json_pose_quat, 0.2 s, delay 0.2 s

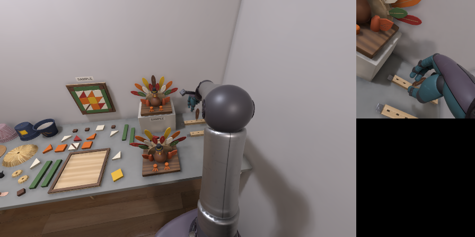R 629 -179 201, 9 5 -99, 98 -20 7, 18, tips 15 30 124, 24 63 125, 6 63 126, -10 40 66, -21 39 59. Base. Head -20 40. Camera 22 125 681, 72 -26 -64, -34 -94 0
{"arm": {"position": [0.629, -0.179, 0.201], "rotation": [0.007, 0.773, 0.633, 0.050], "gripper": 0.018, "thumb": [0.015, 0.030, 0.124], "index": [0.024, 0.063, 0.125], "middle": [0.006, 0.063, 0.126], "ring": [-0.010, 0.040, 0.066], "little": [-0.021, 0.039, 0.059]}, "base": [0.000, 0.000, 0.000], "head": [-0.342, 0.697]}

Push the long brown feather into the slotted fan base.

{"arm": {"position": [0.682, -0.258, 0.166], "rotation": [0.027, 0.767, 0.641, 0.024], "index": [0.025, 0.063, 0.125], "middle": [0.006, 0.064, 0.126]}, "head": [-0.339, 0.699]}
